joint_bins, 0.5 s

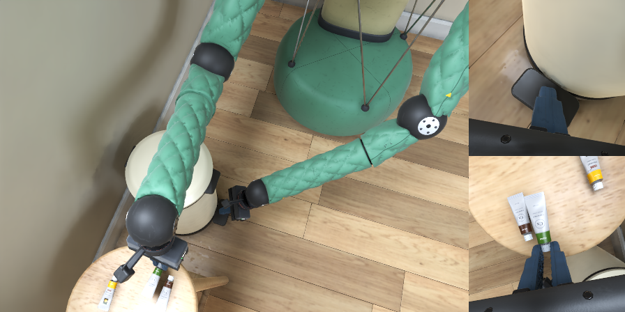R joints 40 15 -13 77 18 -101 14, 955 -315 496, 23 -2 -97, -9 -100 0, 11. L joints 37 -1 -83 48 51 -27 -14, 700 -273 60, 24 -54 -81, -91 -41 0, 0. Torso joints 366. Camera 1002 -130 1314, -38 -12 -92, -31 95 0

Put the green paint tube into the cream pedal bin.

126 128 128 134 126 128 131 0 128 128 128 128 128 128 128 0 128
